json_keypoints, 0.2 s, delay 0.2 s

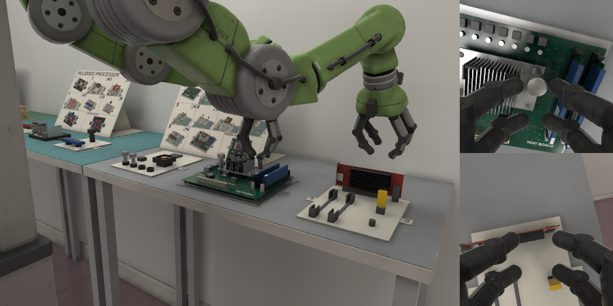R 569 -337 1020, 42 -7 -90, -17 -99 0, 30, tips 18 -23 147, 18 23 147, -18 23 147, -18 -23 147. L 548 -34 961, -7 -2 -100, 21 -98 0, 23, tips 19 19 147, 18 -20 147, -18 -14 145, -18 14 145. Base. Camera -232 -488 1192, 79 56 -25, 58 -82 1
{"right": {"points": [518.4, -328.4, 1128.6, 572.9, -312.5, 1020.0, 564.5, -361.4, 1020.0], "thumb": [18.4, -22.6, 146.5], "index": [18.4, 22.9, 146.8], "middle": [-18.4, 23.1, 146.9], "ring": [-18.4, -23.2, 146.8]}, "left": {"points": [555.9, -32.2, 1080.3, 552.1, -55.2, 960.7, 543.3, -13.4, 960.5], "thumb": [18.7, 19.1, 146.9], "index": [18.4, -19.6, 146.9], "middle": [-18.4, -14.3, 144.9], "ring": [-18.4, 13.9, 144.9]}, "base": [0.0, 0.0, 0.000]}

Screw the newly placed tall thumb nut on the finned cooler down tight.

{"right": {"points": [518.2, -328.1, 1128.7, 572.8, -312.2, 1020.1, 564.4, -361.4, 1020.1], "thumb": [18.4, -23.3, 146.4], "index": [18.4, 23.6, 147.2], "middle": [-18.4, 23.5, 147.0], "ring": [-18.4, -23.6, 146.9]}, "left": {"points": [561.7, -39.1, 1080.5, 580.1, -55.7, 960.8, 536.9, -37.8, 960.8], "thumb": [18.7, 21.3, 146.1], "index": [18.4, -21.8, 146.9], "middle": [-18.4, -20.3, 146.9], "ring": [-18.4, 20.8, 146.8]}, "base": [0.0, 0.1, 0.000]}
